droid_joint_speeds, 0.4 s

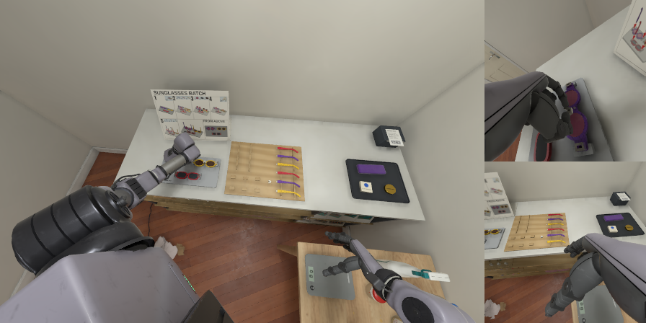R joints 9 31 117 -120 100 -158, 365 -174 1144, -43 37 -82, 90 28 -34, 96, tips 15 -12 123, 26 105 124, 5 106 125, -16 106 122, -40 102 103. L joints -10 34 76 11 -96 139, 221 602 866, 0 0 -100, 80 -60 0, 3, tips 15 -32 109, 22 -56 110, 5 -45 64, -12 -43 57, -28 -40 51. Torso joints 716. Base. Head 46 65. Camera 202 43 1727, 29 30 -91, 71 -70 0

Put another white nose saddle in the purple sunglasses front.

[0.00, 0.00, 0.00, 0.00, 0.00, 0.00, 0.00, 0.000, 0.000, 0.000, 0.000, 0.000, 0.000, 0.000, 0.000, 0.000, 0.000, 0.000, 0.000, 0.000, 0.000, 0.000, 0.00, 0.02, -0.05, 0.05, 0.03, 0.04, 1.00, 0.000, 0.000, 0.000, 0.000, 0.000, 0.000, 0.000, 0.000, 0.000, 0.000, 0.000, 0.000, 0.000, 0.000, 0.000, 0.000, 0.000, 0.000, 0.000, 0.00, 0.00]
